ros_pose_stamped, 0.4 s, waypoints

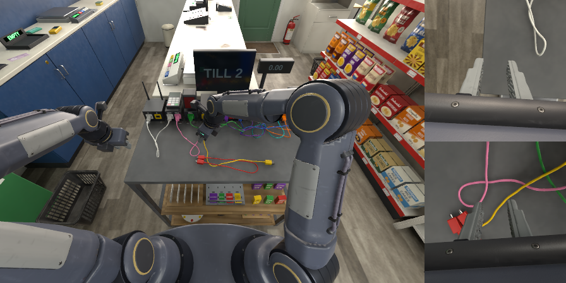R 507 40 955, 17 29 -94, 87 -49 1, 32. L 418 335 1011, 34 0 -94, 0 -100 0, 31. Base. Head 0 52. Camera 48 1 1507, 62 0 -79, 0 -100 0
right_pose: {position: {x: 0.5070, y: 0.0400, z: 0.9546}, orientation: {x: -0.849, y: -0.499, z: -0.152, w: 0.084}}
right_gripper: {position: 0.0317}
left_pose: {position: {x: 0.4184, y: 0.3354, z: 1.0107}, orientation: {x: 0.985, y: 0.002, z: 0.174, w: 0.001}}
left_gripper: {position: 0.0307}
base: {forward: 0.0000, left: 0.0000, turn_left: 0.000}
head: {pan: -0.002, tilt: 0.902}

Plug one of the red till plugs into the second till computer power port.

right_pose: {position: {x: 0.4444, y: 0.0417, z: 0.9508}, orientation: {x: -0.706, y: -0.687, z: -0.126, w: 0.119}}
left_pose: {position: {x: 0.4184, y: 0.3353, z: 1.0106}, orientation: {x: 0.985, y: 0.002, z: 0.174, w: 0.000}}
base: {forward: -0.0001, left: 0.0000, turn_left: 0.000}
head: {pan: -0.003, tilt: 0.899}
